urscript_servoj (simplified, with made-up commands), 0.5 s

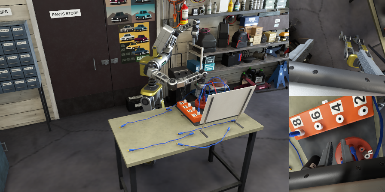R joints 76 25 -66 75 73 -115 5, 502 -175 179, -15 -13 -98, -65 76 -1, 21. L joints -4 133 34 84 135 -115 19, 325 360 520, 0 0 -100, 0 -100 0, 110. Torso joints 479. Base. Camera 904 -2089 1151, -39 80 -45, 91 42 -4
right: servoj([1.3232, 0.4407, -1.1511, 1.3087, 1.2778, -2.0066, 0.0854])
right: rq_move(207)
left: servoj([-0.0635, 2.3292, 0.5901, 1.4595, 2.3602, -2.0088, 0.3379])
left: rq_move(0)
set_torso([0.479])
set_base([0.000, 0.000, 0.0000])

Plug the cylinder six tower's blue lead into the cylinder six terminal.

right: servoj([1.6755, 0.4643, -1.7435, 1.2809, 1.7459, -2.0159, 0.0706])
left: servoj([-0.0634, 2.3305, 0.5905, 1.4567, 2.3611, -2.0104, 0.3371])
set_torso([0.478])
